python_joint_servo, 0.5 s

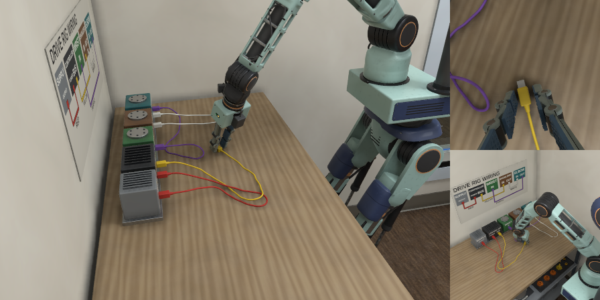R joints -22 47 -12 101 -32 30 103, 572 5 27, 19 -37 -91, -88 -47 1, 28. Torso joints 382. Base. Camera 736 1088 649, -14 -85 -51, -98 19 -3
arm.servo_j([-0.381, 0.824, -0.210, 1.770, -0.551, 0.522, 1.801])
arm.gripper.move(0.028)
torso.move(0.382)
base.move(0.000, 0.000, 0.000)

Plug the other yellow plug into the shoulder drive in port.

arm.servo_j([-0.390, 0.830, -0.216, 1.774, -0.553, 0.511, 1.810])
